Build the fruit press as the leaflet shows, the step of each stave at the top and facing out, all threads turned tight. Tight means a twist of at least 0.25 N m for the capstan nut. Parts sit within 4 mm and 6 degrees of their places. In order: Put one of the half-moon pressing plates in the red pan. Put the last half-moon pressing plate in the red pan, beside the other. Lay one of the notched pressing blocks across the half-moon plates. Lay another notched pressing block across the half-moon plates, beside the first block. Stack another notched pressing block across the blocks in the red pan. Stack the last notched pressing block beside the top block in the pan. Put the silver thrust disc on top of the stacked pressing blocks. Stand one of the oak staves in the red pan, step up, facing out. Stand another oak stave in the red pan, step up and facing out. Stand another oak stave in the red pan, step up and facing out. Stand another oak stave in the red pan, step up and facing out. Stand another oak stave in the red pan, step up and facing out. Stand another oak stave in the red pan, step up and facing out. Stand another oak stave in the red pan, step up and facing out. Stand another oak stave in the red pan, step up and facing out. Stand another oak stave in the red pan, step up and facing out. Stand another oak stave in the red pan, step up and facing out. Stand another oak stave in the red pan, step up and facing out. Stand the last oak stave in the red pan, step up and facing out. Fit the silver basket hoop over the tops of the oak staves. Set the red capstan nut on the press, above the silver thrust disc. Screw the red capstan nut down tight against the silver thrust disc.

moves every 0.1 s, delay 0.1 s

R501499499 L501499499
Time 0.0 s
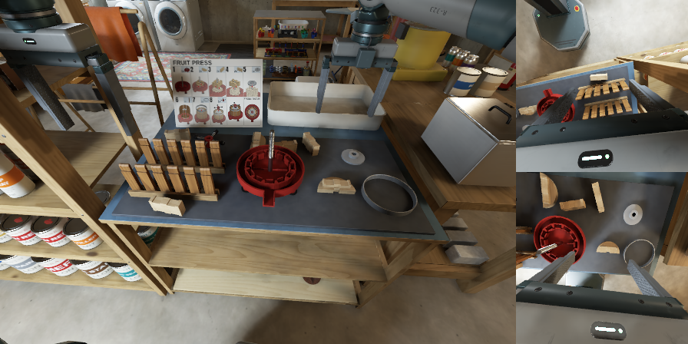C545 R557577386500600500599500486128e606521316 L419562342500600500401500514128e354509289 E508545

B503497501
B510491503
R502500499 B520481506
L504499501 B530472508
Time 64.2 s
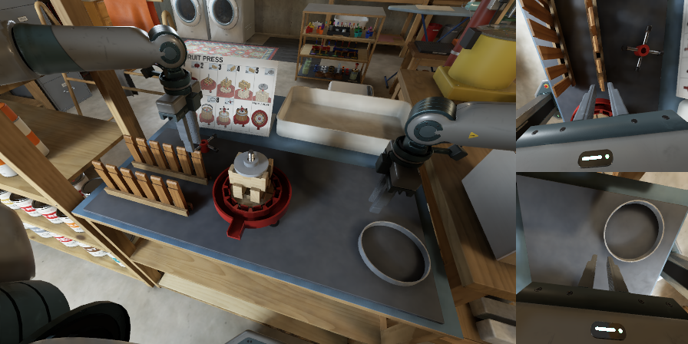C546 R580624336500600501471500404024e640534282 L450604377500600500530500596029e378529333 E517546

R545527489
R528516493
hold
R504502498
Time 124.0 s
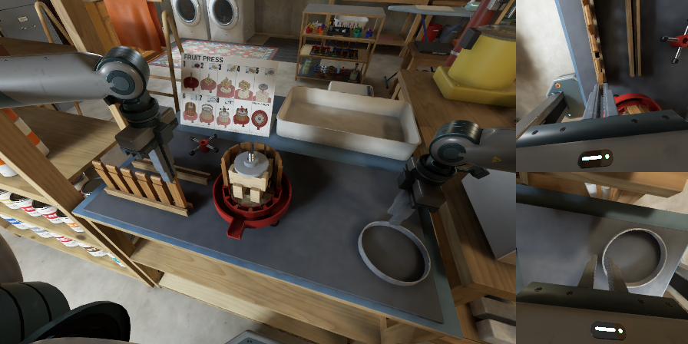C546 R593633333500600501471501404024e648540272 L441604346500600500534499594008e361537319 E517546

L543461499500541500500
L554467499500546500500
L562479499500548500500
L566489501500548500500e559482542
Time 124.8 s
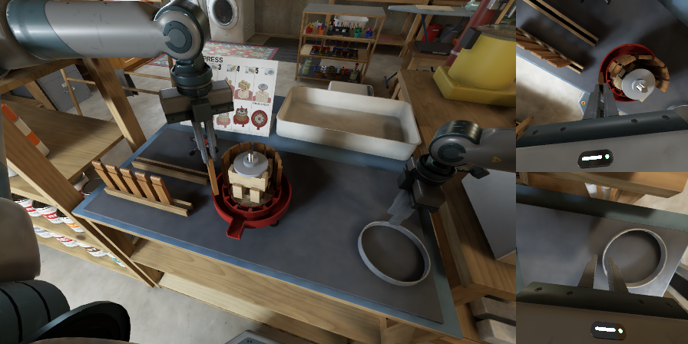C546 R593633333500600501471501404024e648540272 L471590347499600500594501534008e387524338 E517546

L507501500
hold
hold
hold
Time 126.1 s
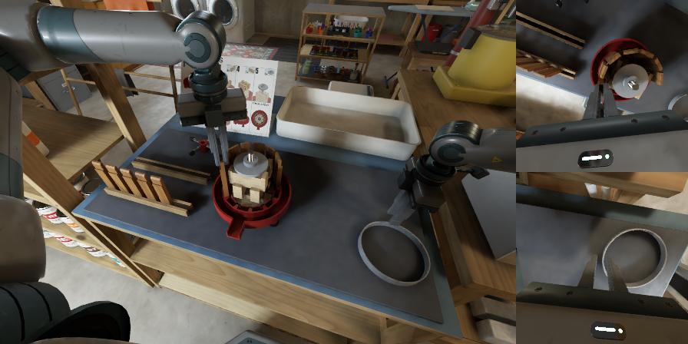C546 R593633333500600501471501404024e648540272 L476594349500600500598500522008e391526341 E517546

L500507499
L500507499
L500507499
L499507499
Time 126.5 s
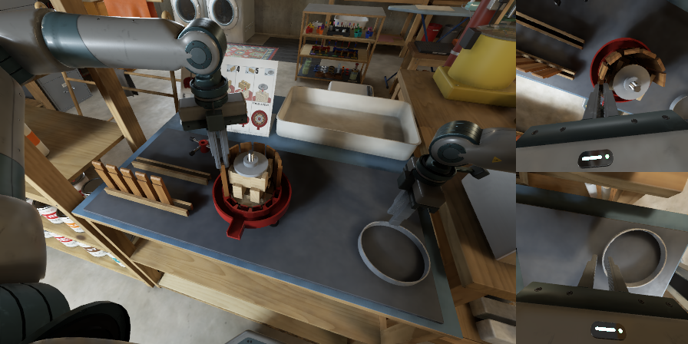C546 R593633333500600501471501404024e648540272 L476596349500600500598500522008e391527342 E517546

L499507499
L499505499
hold
L500501499
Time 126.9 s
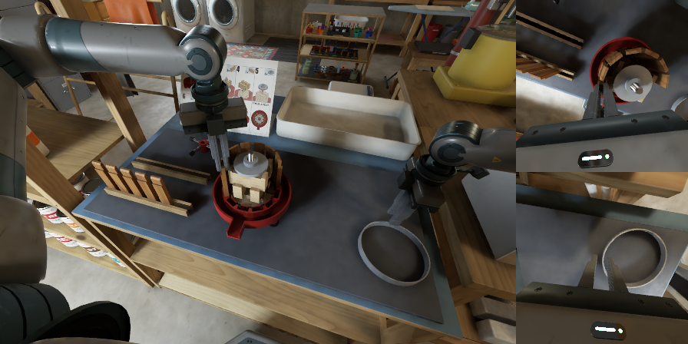C546 R593633333500600501471501404024e648540272 L476599349500600500598500522008e391529342 E517546

hold
hold
L500500499500500500510
L500500499500500500508
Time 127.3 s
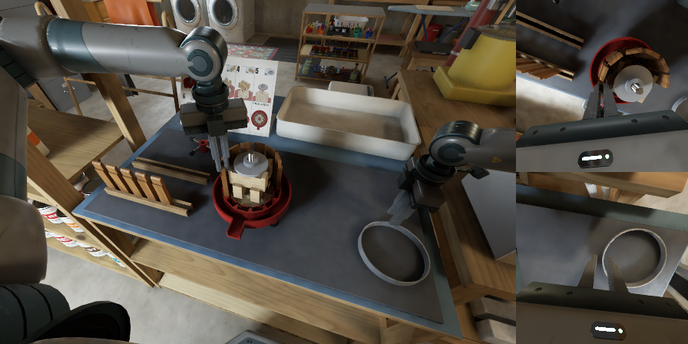C546 R593633333500600501471501404024e648540272 L476599349500600500598500522008e391529342 E517546

hold
hold
L499494499
L499483499
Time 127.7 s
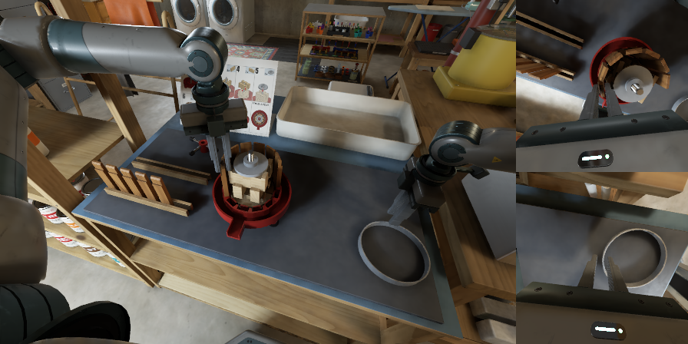C546 R593633333500600501471501404024e648540272 L476599349500600500598500522016e391529342 E517546

L495474499500498500500
L487471499500492500500
L474476500500483500500e476490483
L457487500500473500500
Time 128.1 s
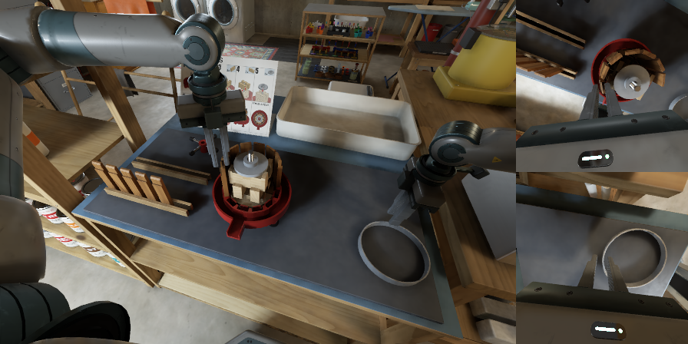C546 R593633333500600501471501404024e648540272 L474592349500600500597500526016e388526339 E517546

L442500500500464500500
L432512500500457500500
L428522500500453500500
L427528500500451500500
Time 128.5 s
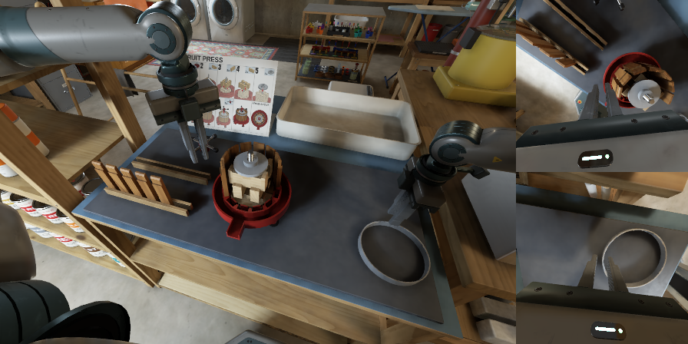C546 R593633333500600501471501404024e648540272 L457592349500600500580500560016e372530328 E517546

L429531500500453501513e447529452
L433530501500457501500
L445525500500466501500
L464516500500478501500
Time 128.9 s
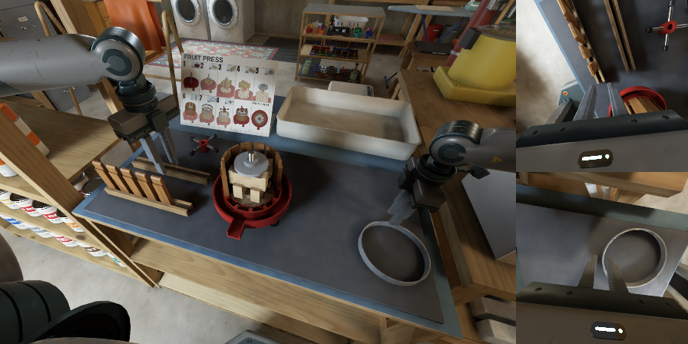C546 R593633333500600501471501404024e648540272 L438600350501600500547500588029e359537317 E517546

hold
hold
hold
hold
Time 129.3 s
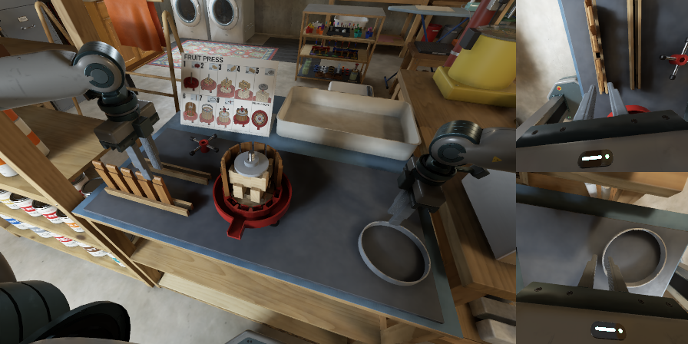C546 R593633333500600501471501404024e648540272 L429605350500600500529500596029e354541310 E517546

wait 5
L501499499
hold
hold
L501506498
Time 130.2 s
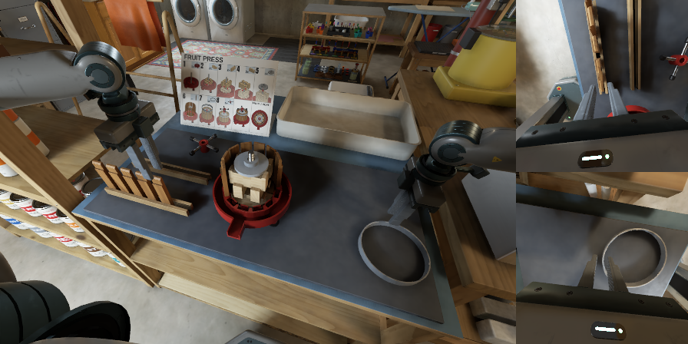C546 R593633333500600501471501404024e648540272 L429605350500600500529500596029e354541310 E517546

L501513498
L501519498
L500521498
L500516498500499499500
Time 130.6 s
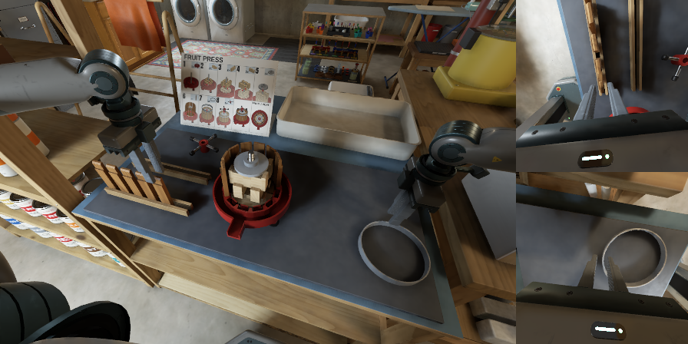C546 R593633333500600501471501404024e648540272 L429609350500600500529500596029e354542311 E517546

hold
hold
L500500498501500500500
hold
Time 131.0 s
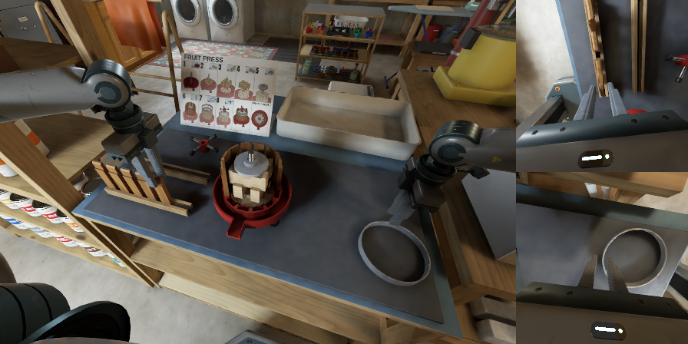C546 R593633333500600501471501404024e648540272 L429612350501600500529500596029e354543310 E517546

L500499499500500500471
L500499499500500500500
hold
hold
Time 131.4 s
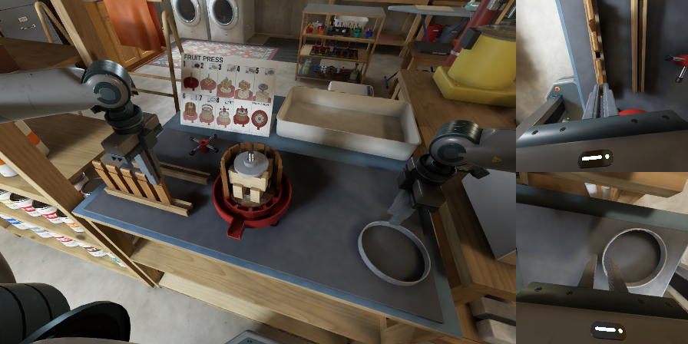C546 R593633333500600501471501404024e648540272 L429612350501600500529500596008e353543310 E517546

L501493499
L501483499
L501473499
L503467498
L509464495
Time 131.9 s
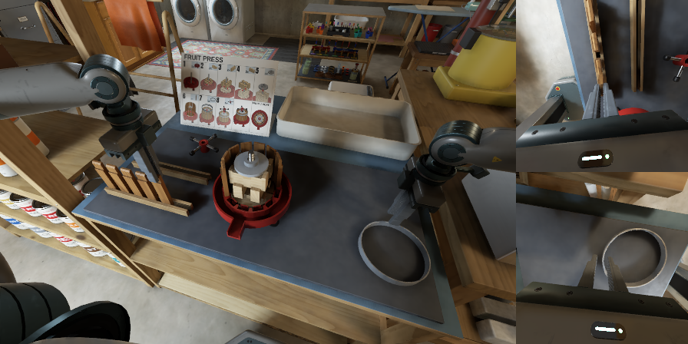C546 R593633333500600501471501404024e648540272 L429609350500600500529500596008e354542310 E517546

L520463490e513480514
L534464485500502500500e520475522
L546467480500506500500e529471530
L556472477500512500500e537468536
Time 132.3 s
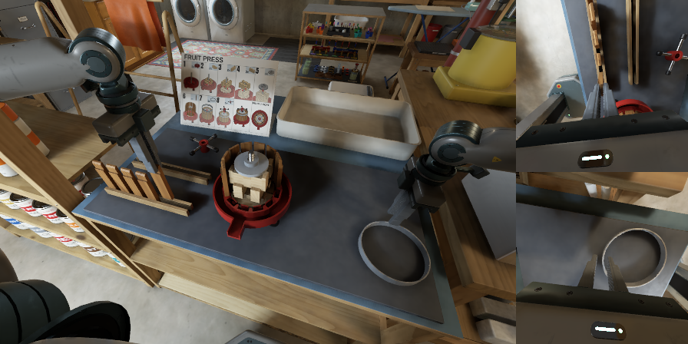C546 R593633333500600501471501404024e648540272 L434598348501600500529500596008e356538313 E517546

L562477476500518500500
L565483477500522500500
L566488478500524500500
L566494483500524500500
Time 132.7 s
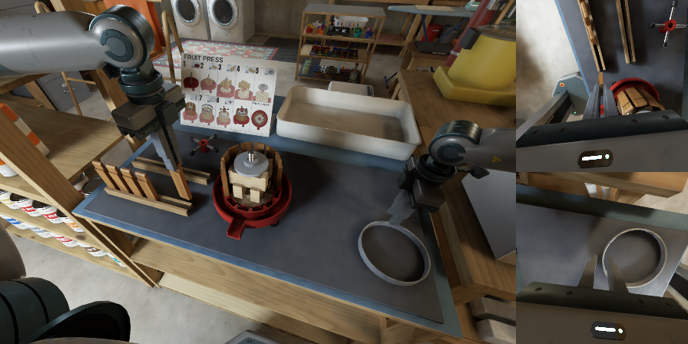C546 R593633333500600501471501404024e648540272 L451590341500600501543499590008e368528324 E517546

L565499489499524499500e561482539
L559503497499522499500
L550506505500519499500
L536506507500514499500
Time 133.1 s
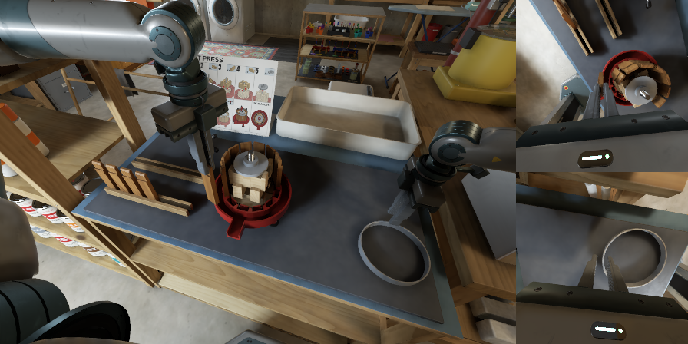C546 R593633333500600501471501404024e648540272 L473589338500600500567500574008e390521339 E517546

hold
L509501503
hold
hold
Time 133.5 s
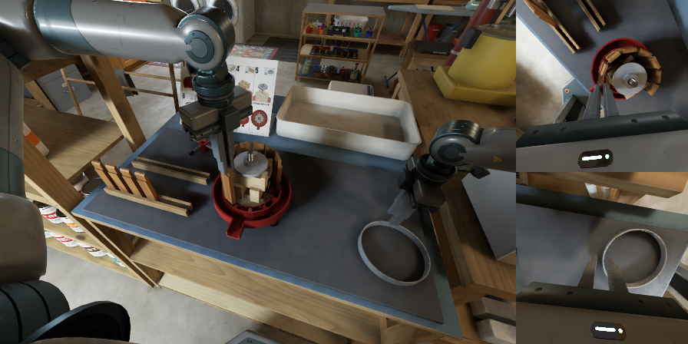C546 R593633333500600501471501404024e648540272 L480591340500600500574500568008e395521342 E517546

hold
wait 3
L498499499
hold
hold
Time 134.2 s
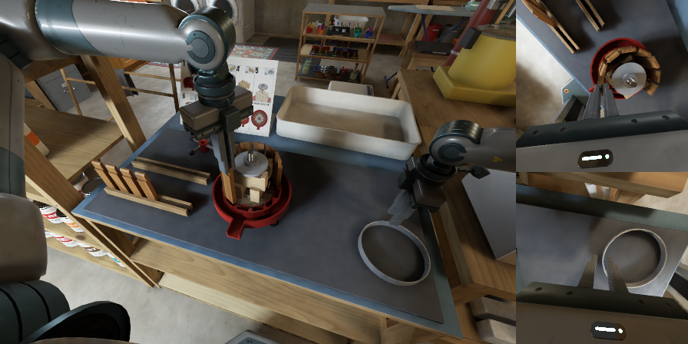C546 R593633333500600501471501404024e648540272 L480591340500600500574500568008e395521342 E517546

hold
hold
L500501499
L500503499
L500505499
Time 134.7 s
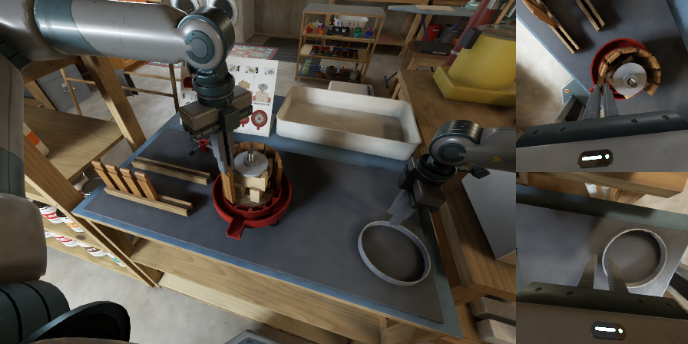C546 R593633333500600501471501404024e648540272 L480591340500600500574500568008e395521342 E517546

L500507499
L500507499
L500507499
L500507499
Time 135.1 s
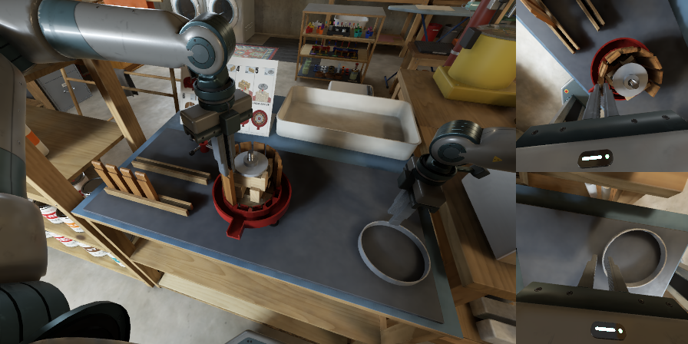C546 R593633333500600501471501404024e648540272 L480593340500600500574500568008e395522342 E517546

L500507499
L499507499
L499507499
L499508499
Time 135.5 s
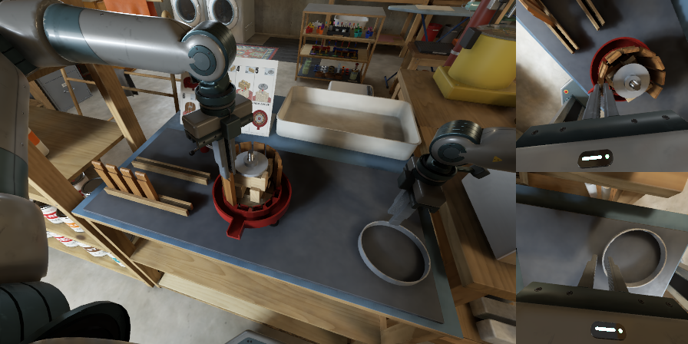C546 R593633333500600501471501404024e648540272 L480595340500600500574500568008e395523343 E517546

L500508499
L500507499
L500505499
hold
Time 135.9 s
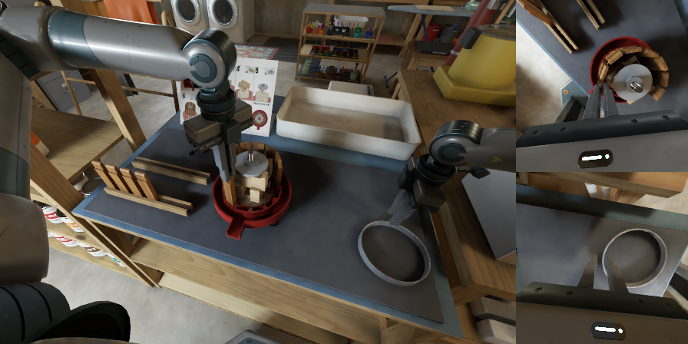C546 R593633333500600501471501404024e648540272 L480598340500600500574500568008e395525343 E517546

hold
hold
L499500499500500500510
L499500499500500500508
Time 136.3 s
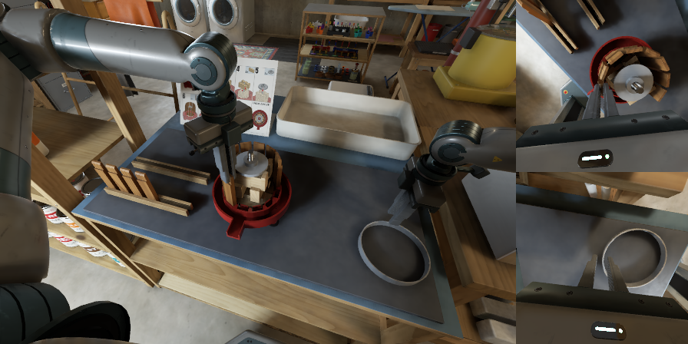C546 R593633333500600501471501404024e648540272 L480599340500600500574500568008e395526343 E517546

L500499499
L500490499
L499480499e501486496
L494472500500498500500e496485493
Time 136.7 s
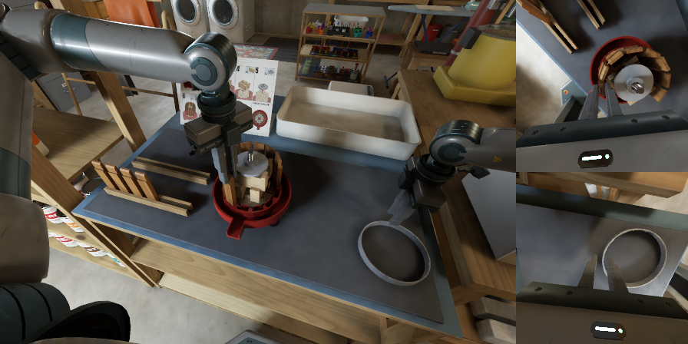C546 R593633333500600501471501404024e648540272 L480598340500600500574500568016e395524343 E517546

L486471501500496501500e488487490
L472477505500492501500e475496485
L458484509500489500500e460502477
L445494512500486500500
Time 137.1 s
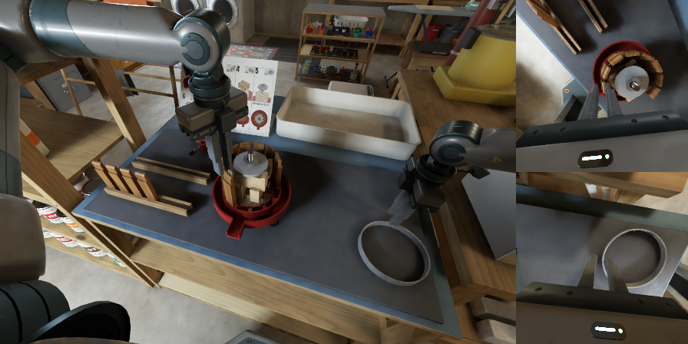C546 R593633333500600501471501404024e648540272 L477591341500600500571500570016e392521340 E517546

L436503513500483500500
L432512513500482500500
L431518513500481501500
L431521513500481501500
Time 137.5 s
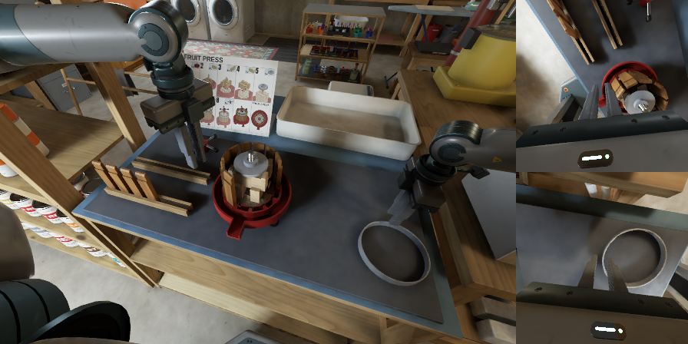C546 R593633333500600501471501404024e648540272 L457591345501600500557500582016e371529327 E517546

L431522513501481501513e453528457
L432523513501481501500
L432523512501482501500
L435521512500486501500
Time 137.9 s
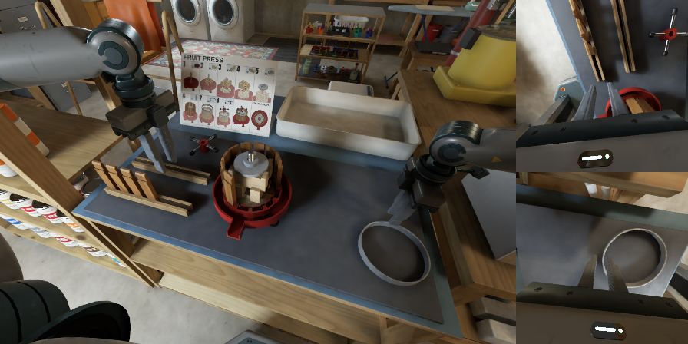C546 R593633333500600501471501404024e648540272 L436598350500600500539500592029e357538313 E517546

L439519511500490501500
L455513508
L473507504
hold
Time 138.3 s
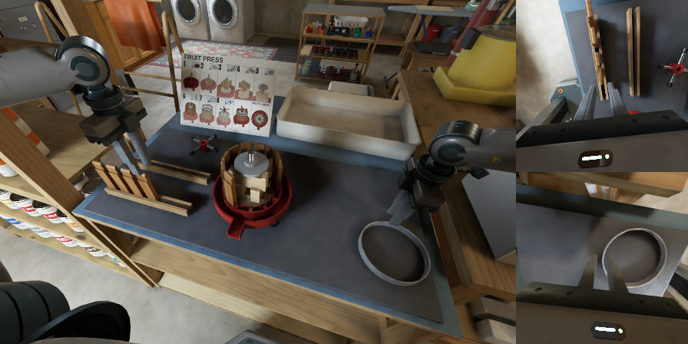C546 R593633333500600501471501404024e648540272 L418604353500600500529500596029e349544303 E517546

hold
hold
hold
hold
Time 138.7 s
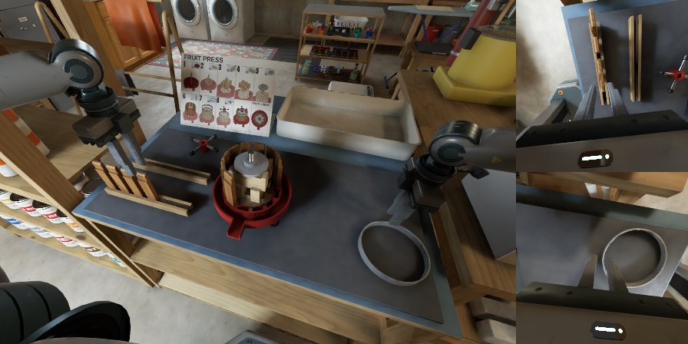C546 R593633333500600501471501404024e648540272 L416605354499600500529500596029e349545303 E517546

hold
hold
L502498499
hold
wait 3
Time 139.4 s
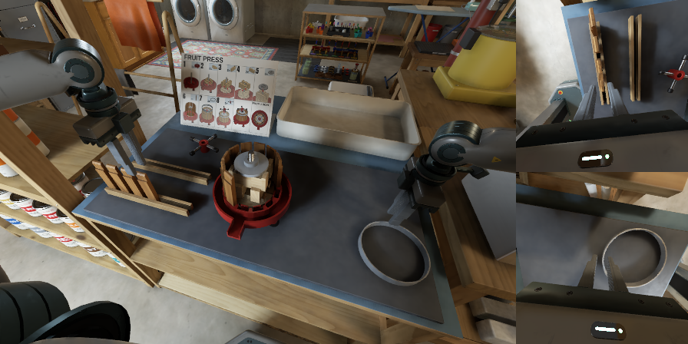C546 R593633333500600501471501404024e648540272 L417604354499600500529500596029e349544303 E517546

L501507498
L501515498
L501522498500500499500
L500522498
L500516498
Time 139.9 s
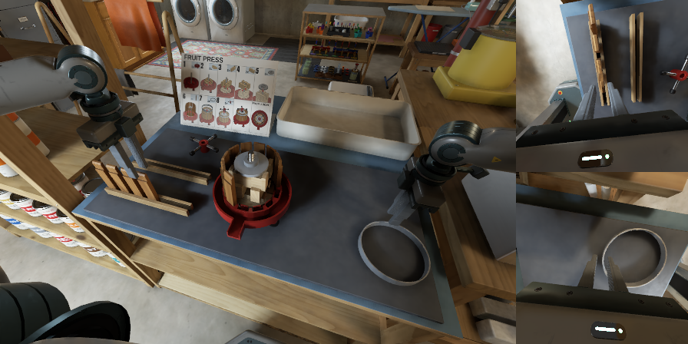C546 R593633333500600501471501404024e648540272 L417608353500600500529500596029e349545303 E517546

L500509498
L501503499
hold
hold
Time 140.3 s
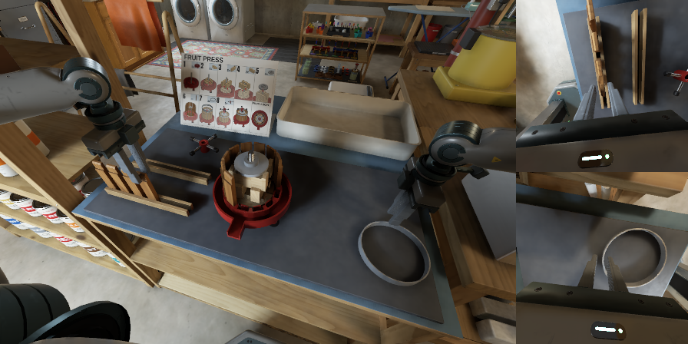C546 R593633333500600501471501404024e648540272 L417612353500600500529500596029e349547302 E517546

L500499499500500500471
hold
hold
hold
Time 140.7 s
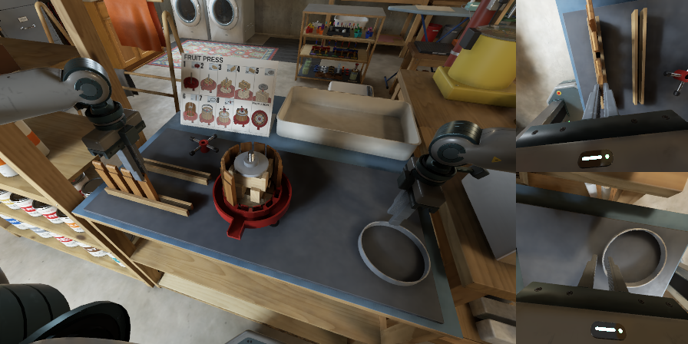C546 R593633333500600501471501404024e648540272 L417612353500600500529500596008e349547302 E517546

L501497499
L501488499
L501477499
L503468498
L507463496
